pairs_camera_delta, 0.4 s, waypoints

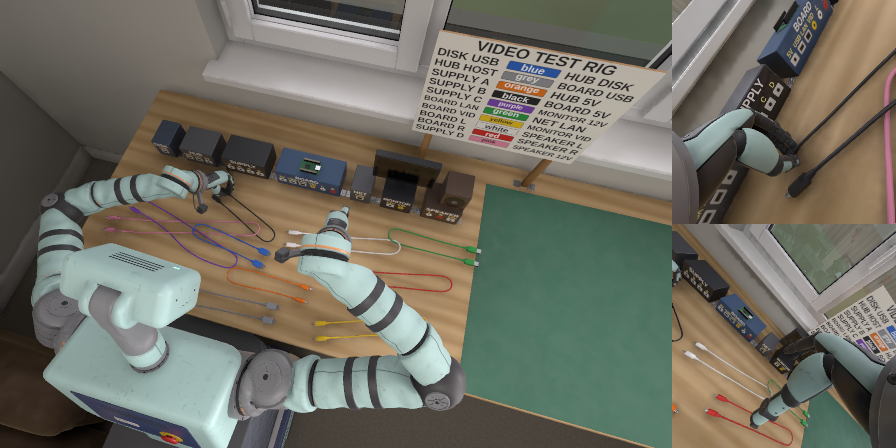R -3 28 785, 1 38 93, 26 -89 36, 81, tips 13 -10 103, 18 89 104, 3 90 105. L -329 -98 1145, 1 38 93, -65 70 -28, 8, tips 13 -27 104, 20 -47 105, 5 -49 105. Base. Camera 1792, -1 -38 -93

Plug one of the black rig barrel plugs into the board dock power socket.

R: position x=+0 y=+0 z=+0 thumb thumb_x=+0 thumb_y=+0 thumb_z=+0 | L: position x=+2 y=-6 z=-16 rotation rx=+0.0 ry=+0.3 rz=+0.7 grip=-8 thumb thumb_x=+2 thumb_y=-19 thumb_z=-7 index index_x=-2 index_y=+9 index_z=-4 middle middle_x=-1 middle_y=+8 middle_z=-4 | base forward=+0 left=+0 turn_left=+0.0
